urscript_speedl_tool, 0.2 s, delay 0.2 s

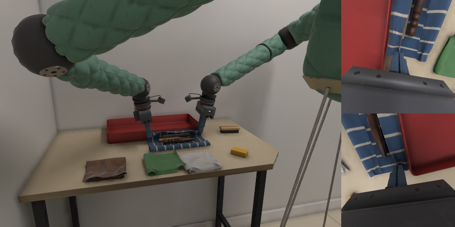R 135 373 1028, -18 98 2, -21 -6 98, 2. L -94 372 964, 15 98 10, 22 6 -97, 1. Base. Camera 417, 0 28 96, 100 0 0

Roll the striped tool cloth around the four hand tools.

speedl(in_tool([0.003, 0.029, -0.034, 0.10, 0.14, 0.03]), a=5) # right
rq_move(255) # right
speedl(in_tool([0.006, -0.034, -0.031, -0.13, 0.20, 0.01]), a=5) # left
rq_move(255) # left
set_base([0.000, 0.000, 0.00])
